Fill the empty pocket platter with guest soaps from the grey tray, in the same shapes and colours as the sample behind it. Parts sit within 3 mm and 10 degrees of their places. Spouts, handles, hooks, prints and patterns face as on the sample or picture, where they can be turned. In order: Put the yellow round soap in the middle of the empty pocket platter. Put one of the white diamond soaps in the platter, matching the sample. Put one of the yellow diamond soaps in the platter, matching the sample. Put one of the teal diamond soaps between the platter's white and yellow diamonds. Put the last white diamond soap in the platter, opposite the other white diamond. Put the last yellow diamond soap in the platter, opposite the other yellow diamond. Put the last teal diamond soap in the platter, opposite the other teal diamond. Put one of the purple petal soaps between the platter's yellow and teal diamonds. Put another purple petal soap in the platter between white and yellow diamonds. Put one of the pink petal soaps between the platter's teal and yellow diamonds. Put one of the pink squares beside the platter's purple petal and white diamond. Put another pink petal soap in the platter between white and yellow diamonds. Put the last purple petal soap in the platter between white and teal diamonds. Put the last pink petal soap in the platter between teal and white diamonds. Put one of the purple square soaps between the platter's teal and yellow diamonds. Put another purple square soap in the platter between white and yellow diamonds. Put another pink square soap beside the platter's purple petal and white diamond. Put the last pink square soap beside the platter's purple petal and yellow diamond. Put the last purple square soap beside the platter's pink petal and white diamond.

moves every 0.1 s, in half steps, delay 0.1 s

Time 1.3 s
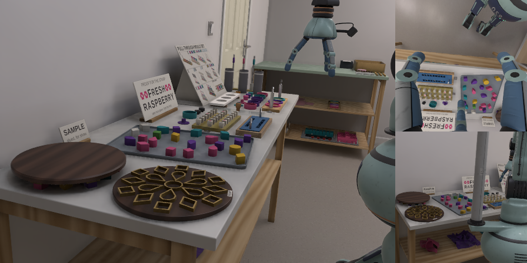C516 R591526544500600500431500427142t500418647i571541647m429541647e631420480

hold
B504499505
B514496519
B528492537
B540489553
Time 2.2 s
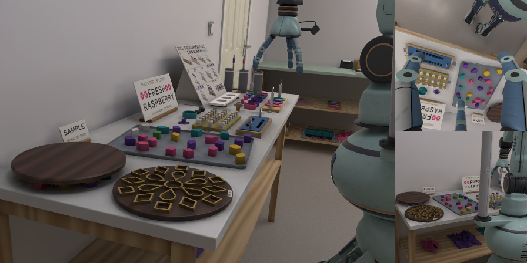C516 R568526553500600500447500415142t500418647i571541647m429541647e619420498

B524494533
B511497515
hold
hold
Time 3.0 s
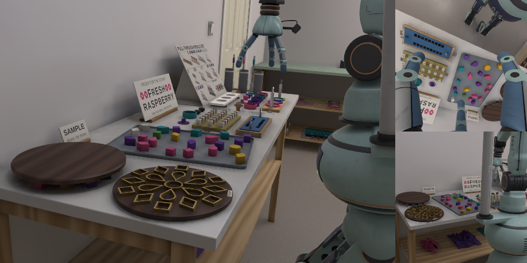C516 R554526555500600500456500410142t500418647i571541647m429541647e611420506

hold
R491506494500496502500t500511500i491495500m509495500
R477512486503490504500t500512500i490494500m510494500
R463520477504486507500t500511500i491495500m509495500
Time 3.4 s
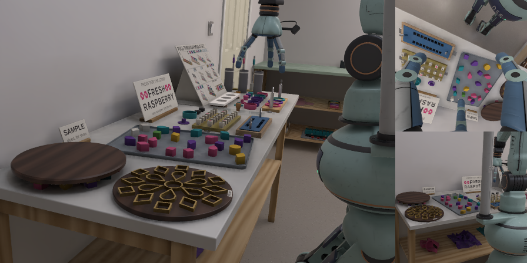C516 R553527554499600501458500409135t500425647i566538647m435538647e611420506

R453524469506482509500t500507499i491495499m509495499
R439532461507478513500t500506500i491495500m509495500
R430536455507474515500t500505500i491495500m509495500
R426540454507474515500t500506500i490494500m510494500
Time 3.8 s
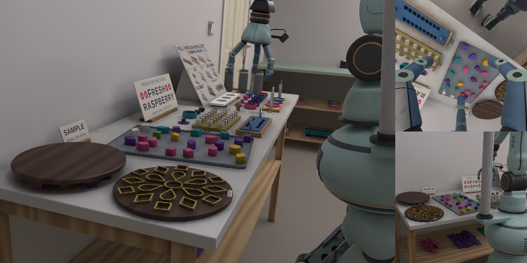C516 R541533547491600505471502404110t500435647i554531647m446531647e609420509

R423540452509476515500t500507500i490494500m510494500
R423540452507478515500t500508500i490494500m510494500
R423540452507478517500t500508500i490494500m510494500
R423540452507480517500t500508500i490494500m510494500
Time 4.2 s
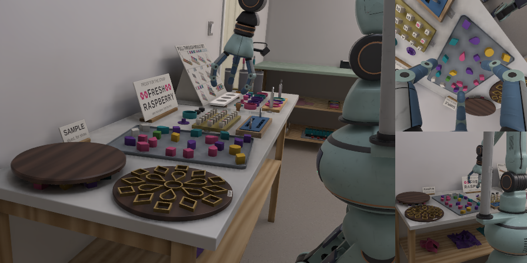C516 R527540538482598508486505401090t500442647i544525647m456525647e599421513

R425540452505482517500t500508500i489494500m511494500
R423540452502482520500t500508500i490494500m510494500
R424542454502484520500t500511500i495497500m505497500
R426542454500486520500t500512500i496498500m504498500
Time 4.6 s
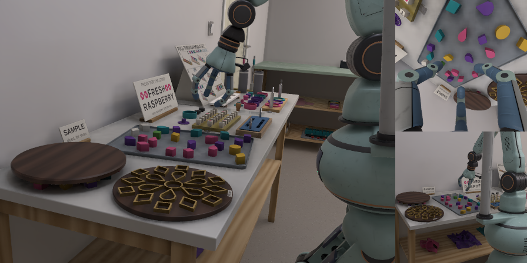C516 R508550526467594508501509400061t500454647i530517647m470517647e586425514

R426540454496488521500t500512500
R424540456492488522500t500502499i494497498m506497498
R424542456488488521500t500504500i499500500m501500500
R424542454484490520500
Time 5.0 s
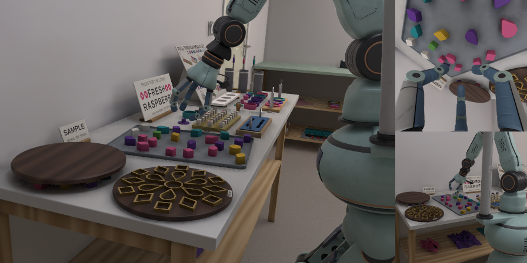C516 R491559516453588501509506401048t500464646i526515646m474515646e572431514

R424540454479490516500
R424540456474488515500i501500500m499500500
R422540458472488514500
R423540460469486508500
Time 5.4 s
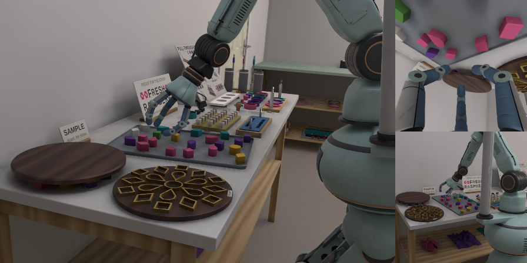C516 R476566506445582486516494401047t500468647i527516647m473516647e557441514

R423540460468486504500
R432536465470486502500
R444530472476486501500
R458522482483488497500
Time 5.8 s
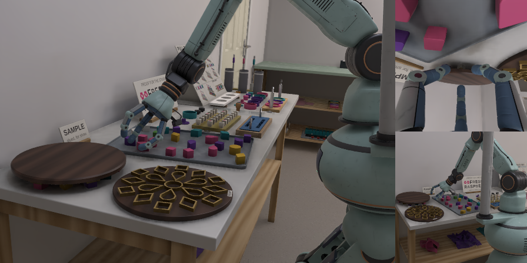C516 R459575495445574461528472408047t500468647i527516647m473516647e543456517

R471516487489492496500
R485508495494496499500
R496502499
hold
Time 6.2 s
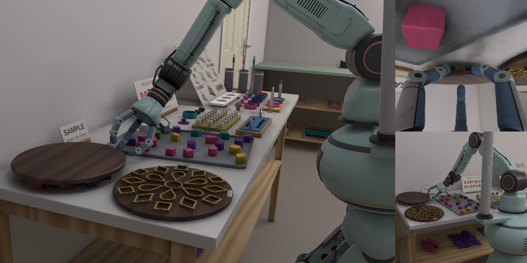C516 R454578493449572453532465412047t500468647i527516647m473516647e538464518

hold
R491510494
R482520489
R481522487
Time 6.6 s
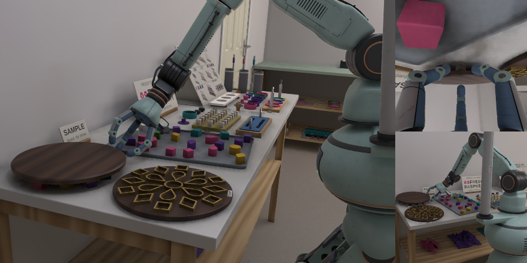C516 R453579492449572453532465412047t500468647i527516647m473516647e537465518

R485514487
R487508486
R487506488
R490504492
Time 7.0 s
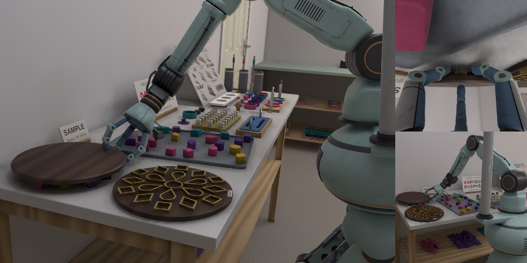C516 R449582489449572453532465412047t500468647i527516647m473516647e535469517

R493500495
R498498498
R500494500500500502500
R500488500498500502500
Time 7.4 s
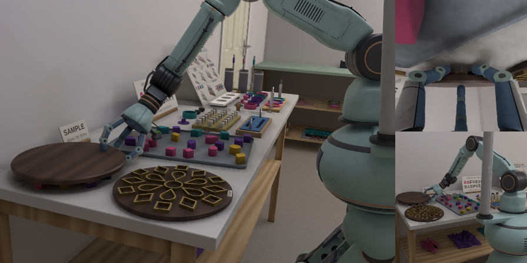C516 R448582488449572453532465412048t500468647i527516647m473516647e534470516

R498484500497500505500
R498476498495500507500t500502499
R497468496493500507500
R495462497492500510500t500503499i500501500
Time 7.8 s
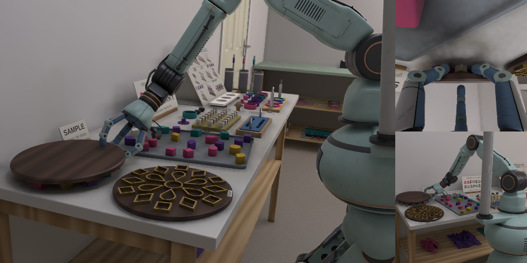C516 R448579488447569451533464413049t500466647i528515647m473516647e535468516

R495462495492500510500t500503499
R493458495490500512500t500503499
R493456493489498515500t500504499
R492458491489500515500i499501500
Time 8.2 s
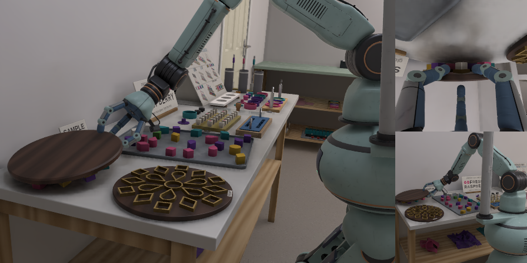C516 R447571487442562447536461415049t500467647i528516647m473516647e537465517

R490460492489500515500
R490460490487500515500
R488464490487500515500
R488466490486500513500i497500499
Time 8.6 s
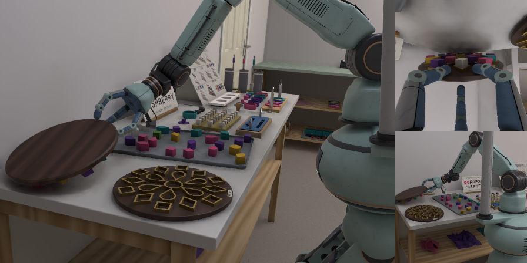C516 R444561484435548441541457420048t500469646i529516647m473516647e538463518

R488470490486500513500
R488472490489500515500i496501499
R490476490490500512500t500501500
R490478492490500510500
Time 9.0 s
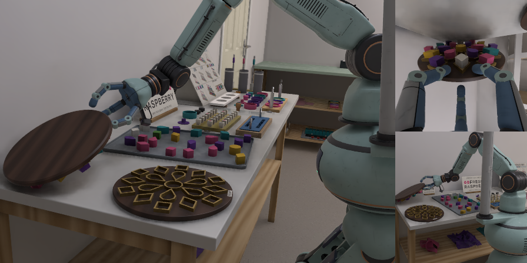C516 R442555482432537437546454424048t500469646i529516647m473516647e538464518

R490482492492500510500i496501500
R493486493493500507500
R495490495495500505500i496500499
Ri496500499
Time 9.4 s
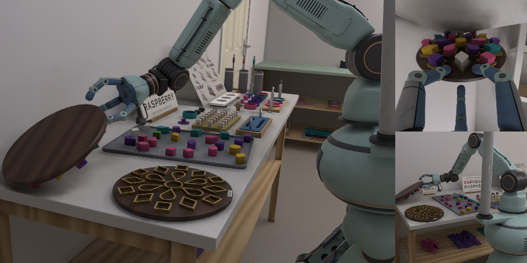C516 R440551480430529435548452427048t500468647i528516647m473516647e537465518

hold
Ri496501499
Rt500501499
hold
R502502502502500498500
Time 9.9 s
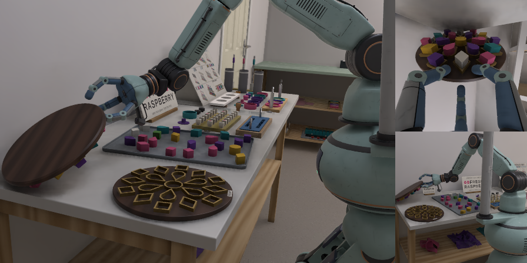C516 R440551480430528435549452427047t500468647i528516646m473516647e537465518

R505506503504500497500t500501500
R507510507505500495500i497501500
R510512508507500493500
R510516508508500490500t500501500
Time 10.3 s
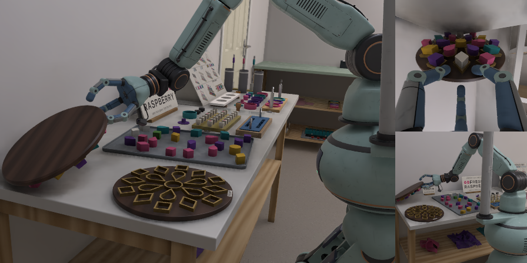C516 R440552481430531436548453426047t500468646i527516646m473516647e537465518

R512520508510500488500
R512524510512500487500
R513526512512500487500
R513530512511500485500
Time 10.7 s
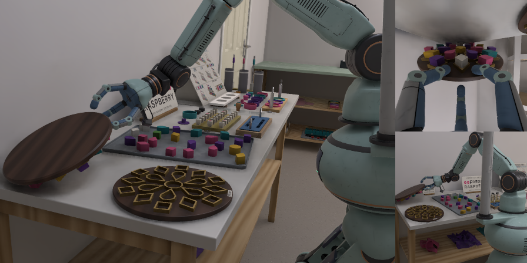C516 R443557483433541438544455422047t500468647i527516647m473516647e538463518

R512532510513500485500
R512534508514500487500
R510534508514500487500
R510538508511500485500i498501499
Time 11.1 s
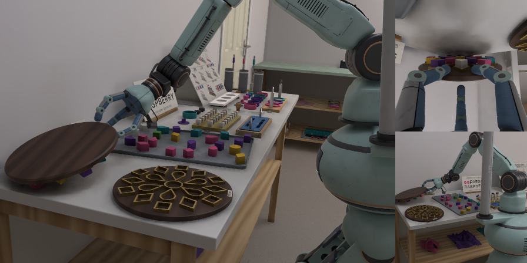C516 R445565485438553443539458418047t500468647i527516647m473516647e538463518

R509538506511500485500
R507540507512500487500
R507538505512500487500
R507532503510500490500
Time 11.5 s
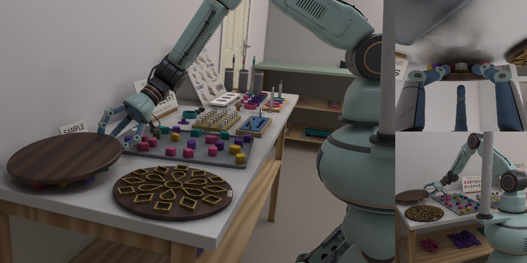C516 R447574487443564448535462414048t500468647i527516646m473516647e536466517

R505528503509500492500
R505522503505500493500
R502516502503500495500
R500510500504500497500
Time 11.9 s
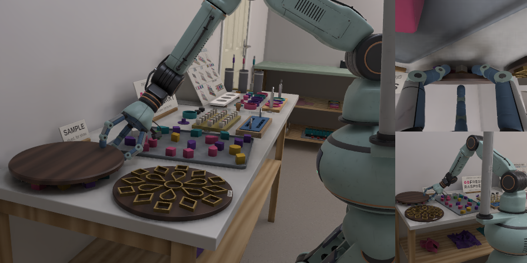C516 R448581488448570452533465412048t500468647i527516646m473516647e535469516

R502506500i499500500
Ri501499500
R500502502t500499500
hold
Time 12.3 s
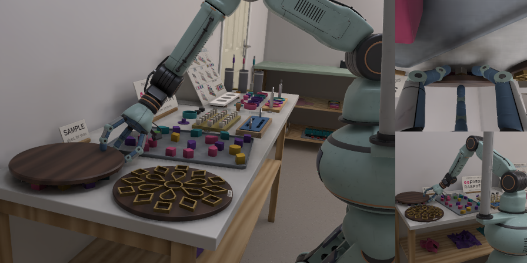C516 R448582488448572453532465412046t500469646i526516646m473516647e534469516

hold
R505500503
R509500506
R512496510
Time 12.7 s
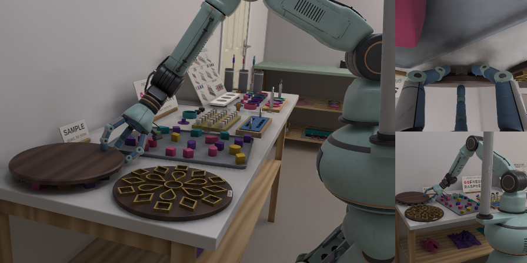C516 R449582489449572453532465412047t500468646i527516646m473516647e534469516

R515490513
R517480515
R519474515
R533476514504508499500
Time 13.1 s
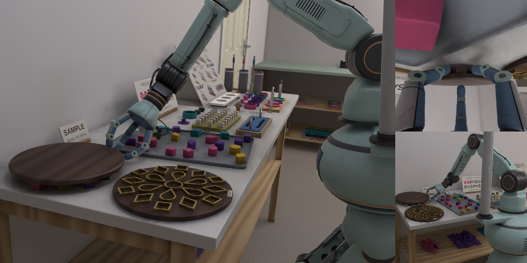C516 R452580491448572453532466412047t500468646i527516646m473516647e536466518

R550482515508518500500
R567482517514524499500
R580482521519526494500
R584484522520524488500
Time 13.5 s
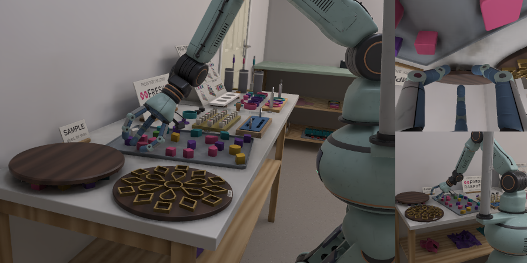C516 R462576495444574464522471407047t500468646i527516646m472516647e543456516

R586486524519522484500t500505500i497498500m503498500
R584488522517520482500t500503499i497498499m504498499
R584488522514520479500t500503500i497498500m503498500
R584490522511520475500t500502500i497498500m504498499
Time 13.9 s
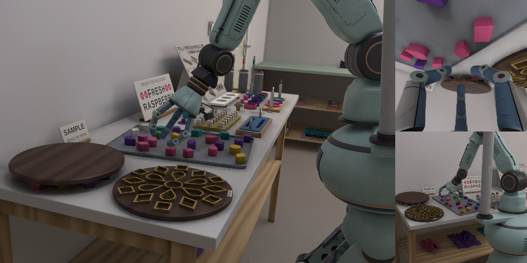C516 R482572501448584485501484401041t500471646i525515646m475514646e554444513

R584492522507520474500t500501501i499500501m500500501
R582496522505520475500t500503499i497498499m504498499
R580498525503520473500t500500501i501500500m499501500
R580498525500522471500t500499500
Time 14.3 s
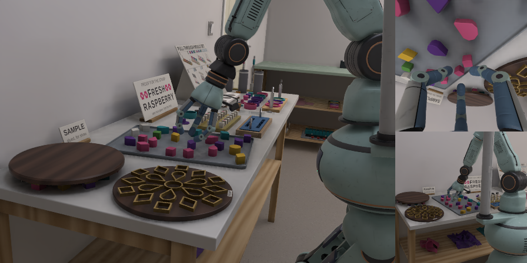C516 R501571507463593496484490402036t500473646i522513646m478513646e563437512

R580500523498522472500m498501501
R580500523496522470500i501501501
R578502523498524470500
R567504521499522474500
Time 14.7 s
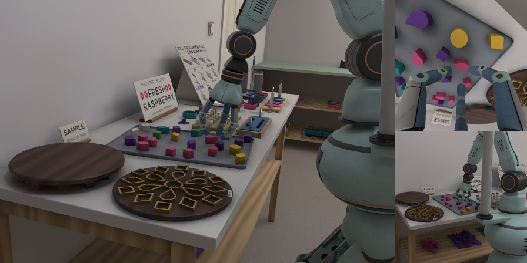C516 R519571512483598499466493406040t500472646i524514646m476514647e569433513

R557506519500518478500
R542504514500514482500
R528504509499510486500
R515502505
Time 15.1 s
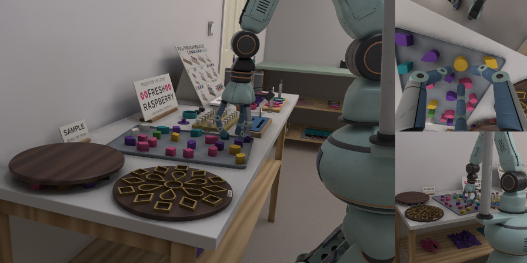C516 R530572516496600500455499411040t500472646i524514647m476514647e571432514

hold
hold
R500500500
R500502500
R498512498
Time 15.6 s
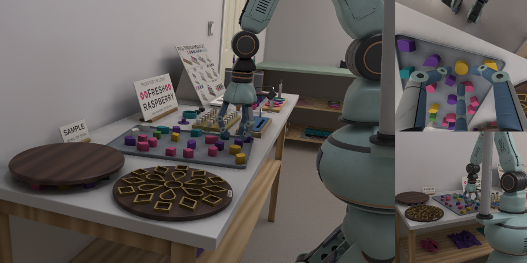C516 R532573516500600500453500412040t500472646i524514647m476514647e571432515

R496524499
R496530499
R498534498
R500532500500502500500
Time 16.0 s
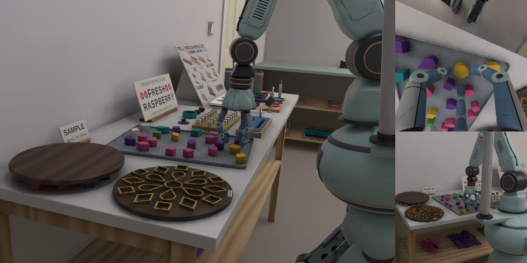C516 R532578516500600500453500412040t500472646i524514647m476514647e566435515

R502526500
R500518500
R500510500
hold
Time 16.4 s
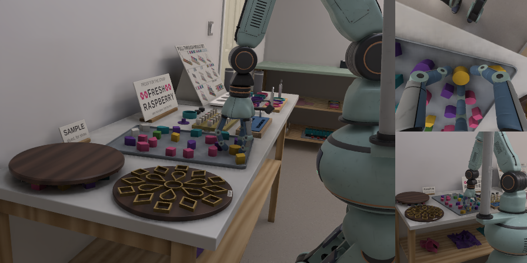C516 R532583516500600500452500412040t500472646i524514647m476514647e561438516

R500502500
Rt500505500i495497500m505497500
hold
Rt500505500i495497500m505497500
Rt500505500i495497500m505497500
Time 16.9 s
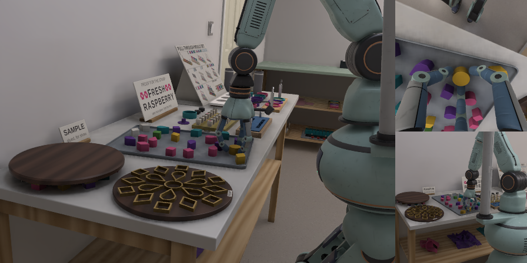C516 R532583516500600500452500412033t500475646i521512647m479512647e561439516

Rt500501500i498499499m503499499
Rt500504498i494496497m507496497
Rt500505497i492495496m508495496
hold
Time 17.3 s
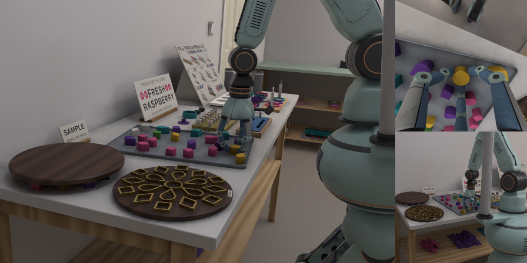C516 R532583516500600500452500412029t500477647i520511647m481511647e561439516

Ri493497497m507496497
hold
hold
R500486500
R500472500
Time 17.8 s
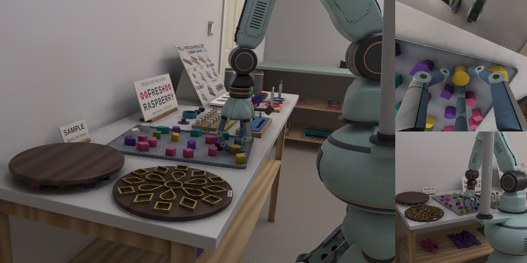C516 R532583516500600500452500412029t500477646i520511647m481511647e561439516

R500462498
R496460493500498500500
R485462476
R473470458500498500500
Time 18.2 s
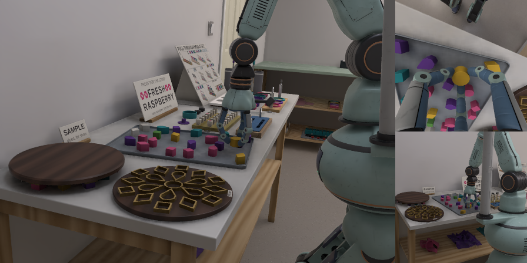C516 R532576515500600500453500412029t500477646i520511647m481511647e567434515

R461478438500496500500
R455486425500496500500
R451492418
R450496414500498498500
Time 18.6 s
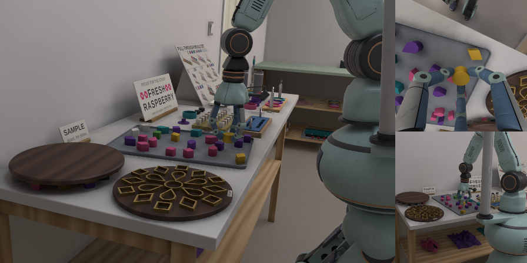C516 R524571503500600500455500411029t500477646i520511647m481511647e568433509

R450498412500496500500
R448500412498496500500
R448500414498496500500
R448502412
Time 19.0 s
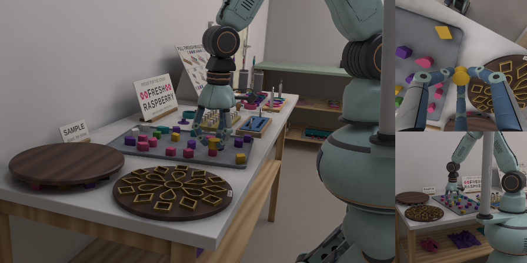C516 R513570484500600501457501410029t500477646i520511647m481511647e562437500

R448502412498496500500
R448504414
R451504416498498502500
R453508420500496502500
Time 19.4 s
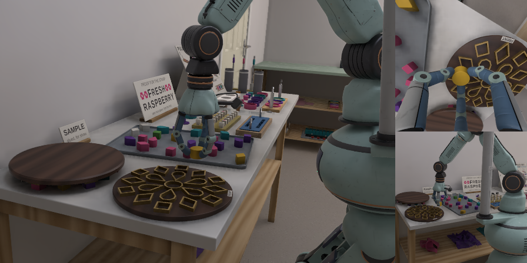C516 R502570465501600500459501409029t500477646i519511647m481511647e555444491

R460510432
R466514443498498500500
R476514460498498500500
R485514476
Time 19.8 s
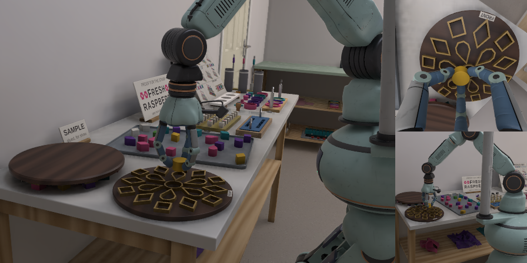C516 R494572450500600501461501408029t500477646i519511647m481511647e549452482

R494510489498498500500
hold
hold
R500498502500500502500
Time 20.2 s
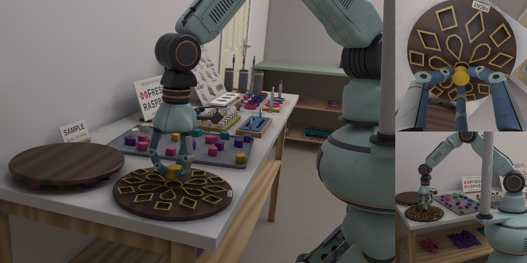C516 R492574446500600500462500408029t500477646i519511647m481511647e548455480

hold
R500500500
R500502500
R498508498
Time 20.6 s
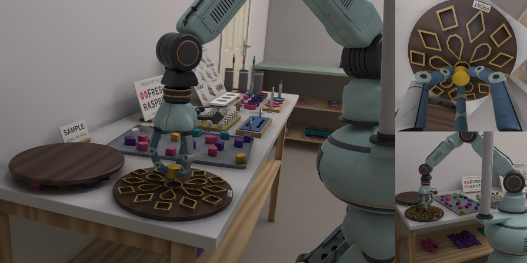C516 R492574446500600500462500408029t500477646i519511647m481511647e548455480

R497516495
R497520495
R499518496
R500514500
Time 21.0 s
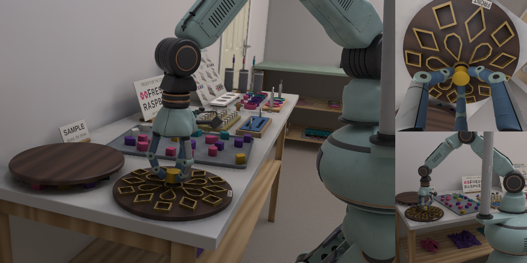C516 R491577446500600500462500408029t500477646i519511647m481511647e547457479

R500510500
R500506500
R500504500t500503499i495497498m505496497
Rt500501499i498499499m502499499
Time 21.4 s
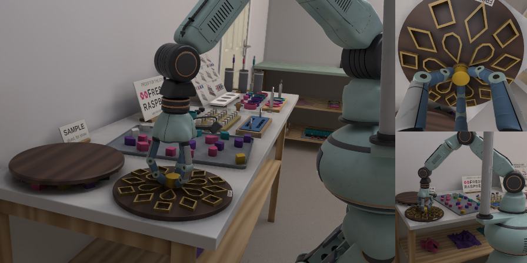C516 R491580446500600500462500408029t500477646i519511647m481511647e546458478

Rt500499500i501501500m499501500
Rt500497500i503502500m497502500
hold
hold
